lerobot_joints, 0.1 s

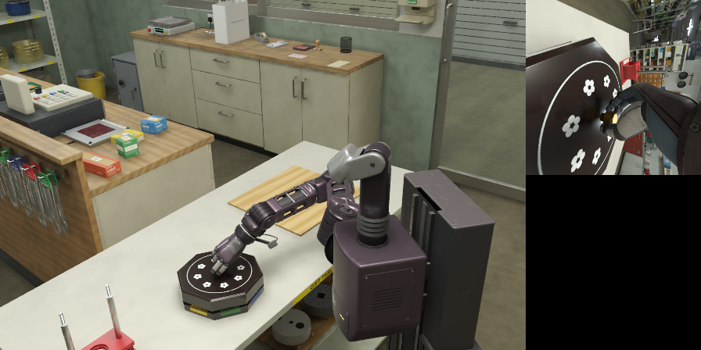R joints 108 113 -118 137 57 -40 -28, 364 -364 88, 46 -42 -78, 64 77 -4, 19, tips 14 23 104, 21 55 105, 6 55 105, -9 36 47, -18 35 43. Torso joints 591. Base. Camera 405 878 1013, -13 -88 -46, -98 17 -5
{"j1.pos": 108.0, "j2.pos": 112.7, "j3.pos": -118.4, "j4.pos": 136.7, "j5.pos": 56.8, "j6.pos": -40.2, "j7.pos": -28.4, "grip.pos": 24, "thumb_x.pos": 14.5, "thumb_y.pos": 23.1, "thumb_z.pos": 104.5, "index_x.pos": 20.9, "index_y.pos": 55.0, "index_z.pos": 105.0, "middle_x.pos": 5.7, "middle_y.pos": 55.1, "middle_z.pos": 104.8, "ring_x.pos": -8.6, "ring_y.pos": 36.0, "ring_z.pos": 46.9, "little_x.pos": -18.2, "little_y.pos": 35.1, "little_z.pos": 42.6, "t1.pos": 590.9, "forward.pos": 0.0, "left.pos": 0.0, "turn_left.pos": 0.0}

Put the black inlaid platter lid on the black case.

{"j1.pos": 108.0, "j2.pos": 112.4, "j3.pos": -119.8, "j4.pos": 136.4, "j5.pos": 55.2, "j6.pos": -39.2, "j7.pos": -27.5, "grip.pos": 6, "thumb_x.pos": 15.4, "thumb_y.pos": 40.9, "thumb_z.pos": 98.6, "index_x.pos": 19.1, "index_y.pos": 45.7, "index_z.pos": 102.3, "middle_x.pos": 5.2, "middle_y.pos": 46.9, "middle_z.pos": 101.8, "ring_x.pos": -8.9, "ring_y.pos": 35.5, "ring_z.pos": 46.7, "little_x.pos": -17.9, "little_y.pos": 35.1, "little_z.pos": 42.5, "t1.pos": 591.0, "forward.pos": -0.2, "left.pos": -0.1, "turn_left.pos": 0.0}
